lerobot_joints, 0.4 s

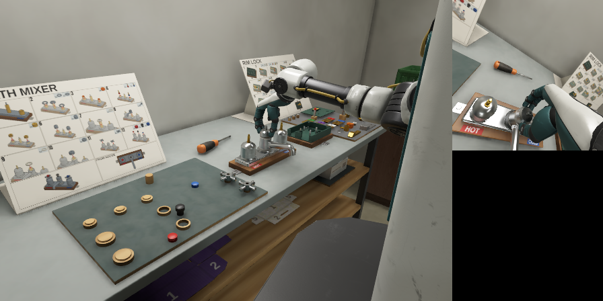R joints 13 62 79 49 -59 18, 463 -647 102, 1 0 -100, 90 -43 1, 30, tips 13 24 124, 24 69 125, 6 69 125, -10 43 56, -22 42 51. Torso joints 352. Base. Camera 79 219 434, 48 -78 -39, -85 -53 2
{"j1.pos": 12.6, "j2.pos": 61.7, "j3.pos": 78.8, "j4.pos": 49.2, "j5.pos": -59.1, "j6.pos": 18.1, "grip.pos": 31, "thumb_x.pos": 13.2, "thumb_y.pos": 24.2, "thumb_z.pos": 124.1, "index_x.pos": 23.7, "index_y.pos": 69.1, "index_z.pos": 125.2, "middle_x.pos": 6.1, "middle_y.pos": 68.7, "middle_z.pos": 125.3, "ring_x.pos": -9.8, "ring_y.pos": 42.9, "ring_z.pos": 55.8, "little_x.pos": -21.9, "little_y.pos": 41.7, "little_z.pos": 50.5, "t1.pos": 352.1, "forward.pos": 0.0, "left.pos": 0.0, "turn_left.pos": 0.0}

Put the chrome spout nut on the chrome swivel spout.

{"j1.pos": 25.0, "j2.pos": 46.0, "j3.pos": 74.8, "j4.pos": 10.6, "j5.pos": -81.3, "j6.pos": 57.2, "grip.pos": 15, "thumb_x.pos": 16.4, "thumb_y.pos": 44.8, "thumb_z.pos": 118.2, "index_x.pos": 22.1, "index_y.pos": 58.1, "index_z.pos": 122.5, "middle_x.pos": 6.2, "middle_y.pos": 56.8, "middle_z.pos": 120.8, "ring_x.pos": -9.9, "ring_y.pos": 43.1, "ring_z.pos": 55.7, "little_x.pos": -21.6, "little_y.pos": 41.7, "little_z.pos": 50.5, "t1.pos": 352.0, "forward.pos": 0.0, "left.pos": 0.0, "turn_left.pos": 0.0}
